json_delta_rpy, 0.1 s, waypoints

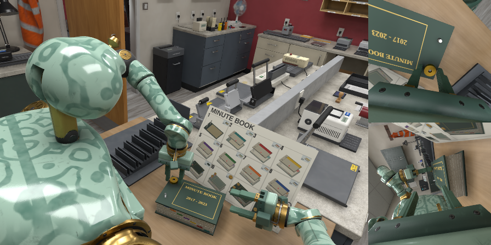R 475 -92 118, -42 89 -16, 8 -14 -99, 60. L 400 121 79, 0 0 -100, -58 82 0, 37. Base. Camera -22 -406 715, 55 66 -51, 79 -60 8

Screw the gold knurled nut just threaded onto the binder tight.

{"right": {"position": {"x": -0.1, "y": 0.5, "z": 0.3}, "rotation": {"roll": 0.1, "pitch": 0.0, "yaw": -0.1}}, "left": {"position": {"x": -0.8, "y": 0.7, "z": 0.1}, "rotation": {"roll": -0.1, "pitch": -0.4, "yaw": 43.3}}, "base": {"forward": -0.1, "left": 0.0, "turn_left": 0.0}}
